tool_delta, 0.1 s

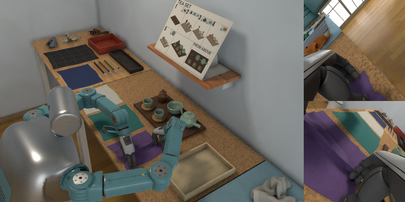R 50 1074 1089, 1 100 -2, -61 2 80, 38, tips 15 19 125, 21 71 125, 4 71 125. L -106 1073 978, 0 100 2, -49 -2 87, 38, tips 15 -17 124, 21 -70 125, 4 -71 125. Base. Camera 1098, 1 59 81, 100 -1 0

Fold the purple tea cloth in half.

R501499503500500500496t500504500i500498500m500500500 L500499503500500501496t500495500i500499500m500500500 B500500500
